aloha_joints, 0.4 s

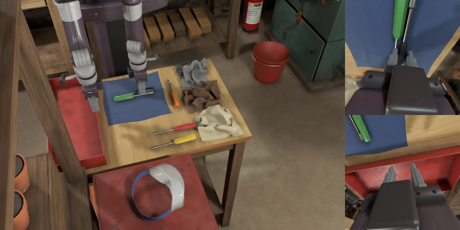R joints -3 42 31 80 0 27 -88, 480 -169 911, -1 0 -100, 100 1 -1, 43. L joints -29 49 34 93 0 3 -61, 354 29 828, 0 0 -100, -100 0 0, 27. Torso joints 810. Base. Camera 1479 -89 1874, -66 15 -74, 25 97 -3
[-0.500, 0.859, 0.597, 1.627, 0.001, 0.054, -1.073, 0.29, -0.049, 0.738, 0.541, 1.403, 0.002, 0.467, -1.531, 0.45, 0.810, 0.000, 0.000, 0.000]

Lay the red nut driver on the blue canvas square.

[-0.497, 0.763, 0.589, 1.695, 0.002, 0.090, -1.076, 0.29, -0.049, 0.738, 0.541, 1.404, 0.002, 0.467, -1.531, 0.45, 0.810, 0.000, 0.000, 0.000]
